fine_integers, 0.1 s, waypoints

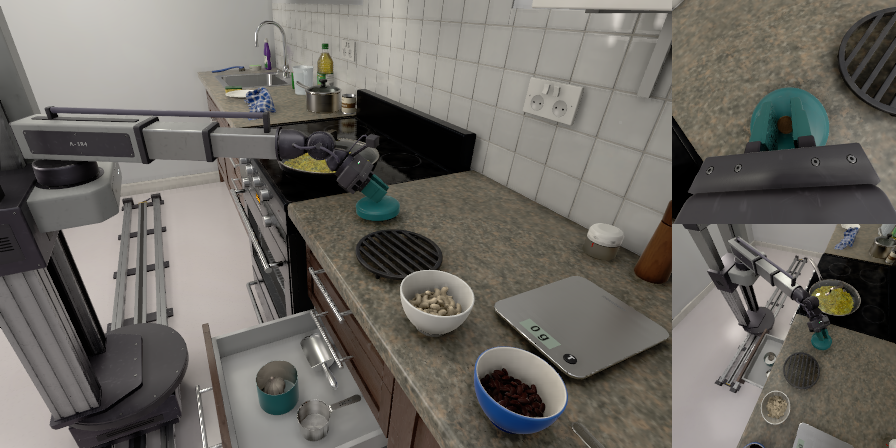R 762 -426 498, 62 -53 -57, -65 -76 0, 19. Base. Camera 313 -1168 905, 35 79 -50, 91 -41 0
76208,-42633,49788,23772,-8747,12387,1925,0,0,0

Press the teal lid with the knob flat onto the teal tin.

74330,-42521,50824,23140,-8651,13105,39,5,74,0
